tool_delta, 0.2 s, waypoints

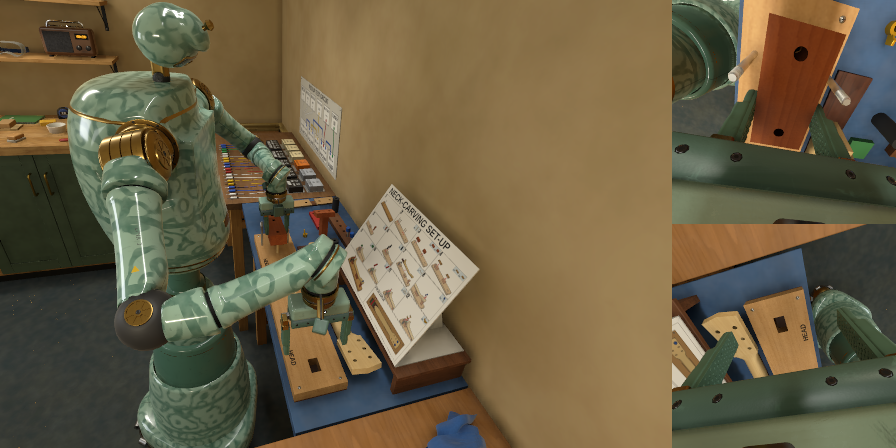R 6 597 522, 0 100 -1, -96 0 -28, 110. L -152 687 1084, 0 100 0, 95 0 31, 56. Base. Camera 1656, 4 51 86, 100 -8 0

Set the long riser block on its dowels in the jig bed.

L500499505500500500490 B500500500
